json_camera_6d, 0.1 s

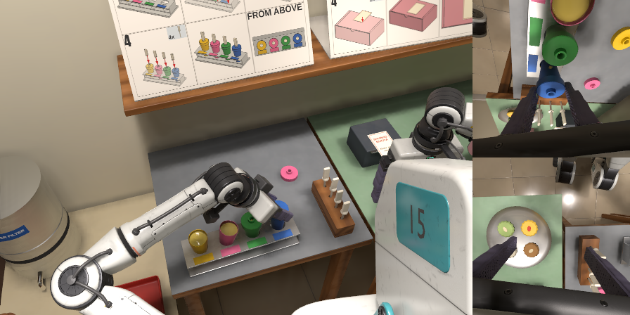R 390 82 919, 5 66 75, -100 10 -2, 128. L 104 122 967, 50 29 82, -58 -59 56, 51. Base. Camera 932, -5 -66 -75
{"right": {"position": [0.390, 0.082, 0.919], "rotation": [0.089, 0.748, -0.658, -0.995, 0.096, -0.025], "gripper": 0.128}, "left": {"position": [0.104, 0.122, 0.967], "rotation": [-0.647, 0.752, 0.128, -0.579, -0.594, 0.558], "gripper": 0.051}, "base": [0.000, 0.000, 0.000]}

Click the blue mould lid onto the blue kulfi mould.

{"right": {"position": [0.390, 0.082, 0.919], "rotation": [0.089, 0.747, -0.658, -0.995, 0.096, -0.025], "gripper": 0.128}, "left": {"position": [0.104, 0.122, 0.967], "rotation": [-0.647, 0.752, 0.128, -0.579, -0.594, 0.558], "gripper": 0.041}, "base": [0.000, 0.000, 0.000]}
